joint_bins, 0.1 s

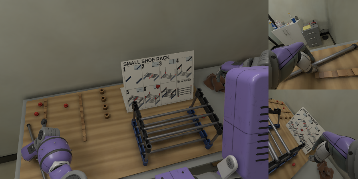R joints 135 67 -78 116 92 -78 27, 483 -216 316, 0 0 -100, 91 42 0, 12, tips 15 28 124, 15 66 126, 7 44 74, -10 40 66. L joints 90 68 -73 53 47 -67 109, 495 694 27, 24 7 -97, 27 -96 0, 11, tips 15 -29 124, 15 -66 126, 7 -43 74, -10 -41 66. Torso joints 390. Base. Camera 18 352 982, 60 -19 -77, -26 -96 3

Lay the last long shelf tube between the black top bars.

128 128 128 128 128 128 128 30 128 128 128 128 128 128 128 128 128 128 128 128 128 128 128 128 129 128 128 13 128 126 128 128 130 128 128 128 128 128 128 128 128 128 128 128
